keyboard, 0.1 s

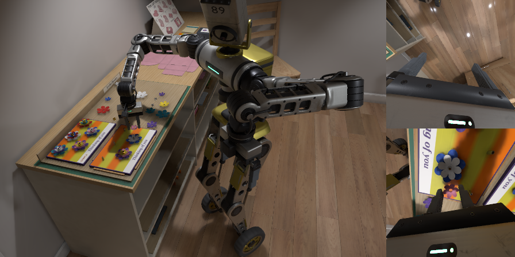R -323 875 1104, 0 100 0, -98 0 -19, 37. L 95 600 554, 0 100 0, 52 0 -86, 110. Base. Camera 949, -3 63 77, 100 4 0

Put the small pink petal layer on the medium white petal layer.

R> a2 s6 x1
